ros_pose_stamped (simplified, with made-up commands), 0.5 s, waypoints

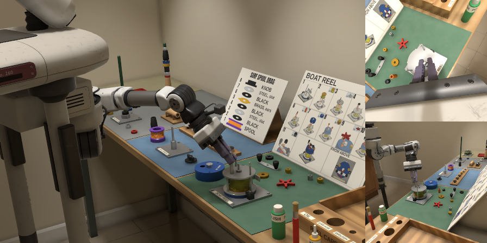R 616 -169 119, 29 -54 -79, -88 -47 -1, 9. Camera -443 -1269 744, 60 74 -31, 76 -65 -8
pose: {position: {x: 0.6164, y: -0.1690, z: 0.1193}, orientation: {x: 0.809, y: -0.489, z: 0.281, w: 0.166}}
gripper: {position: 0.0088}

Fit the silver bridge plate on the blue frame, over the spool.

pose: {position: {x: 0.6164, y: -0.1690, z: 0.1187}, orientation: {x: 0.810, y: -0.489, z: 0.277, w: 0.163}}
gripper: {position: 0.0208}
